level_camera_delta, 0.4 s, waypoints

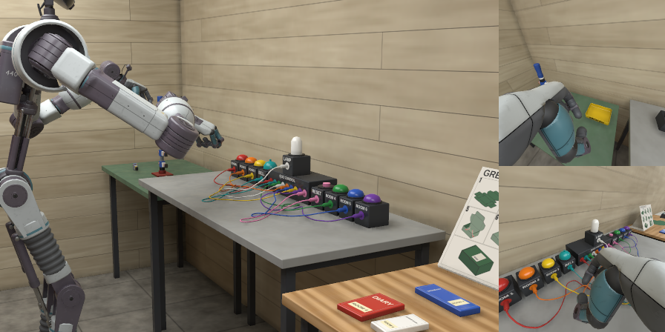R -162 380 2583, 22 88 43, 88 1 -47, 10, tips 24 37 134, 26 80 136, 9 55 92. L -490 252 3013, 43 88 -18, -38 0 -92, 10, tips 24 -37 133, 26 -80 135, 9 -54 93. Base. Camera 553, 0 17 98, 100 1 0

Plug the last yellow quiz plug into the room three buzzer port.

R489487493500489499500t500500500i500501500m500500500 L500499500500500500499t500501500i500499500m499499500 B500500500
